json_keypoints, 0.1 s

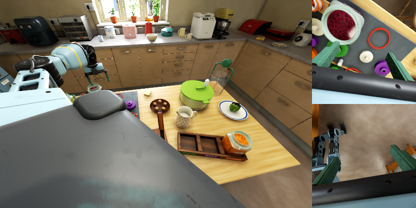R 285 -459 351, -23 0 -97, 0 -100 0, 110. L 310 786 188, 1 0 -100, 93 -36 1, 102. Base. Head 42 46. Camera 104 55 619, 52 46 -72, 67 -74 0
{"right": {"points": [312.5, -459.1, 468.2, 285.0, -394.4, 351.3, 285.2, -524.4, 351.6]}, "left": {"points": [309.6, 786.0, 307.7, 367.3, 763.6, 188.1, 253.6, 807.7, 187.2]}, "base": [0.0, 0.0, 0.000], "head": [0.732, 0.804]}

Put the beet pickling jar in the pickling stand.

{"right": {"points": [312.6, -459.7, 468.0, 285.1, -395.0, 351.0, 285.3, -525.0, 351.3]}, "left": {"points": [309.7, 785.4, 308.0, 367.4, 763.1, 188.5, 253.7, 807.1, 187.5]}, "base": [-26.4, 27.0, -0.001], "head": [0.731, 0.804]}
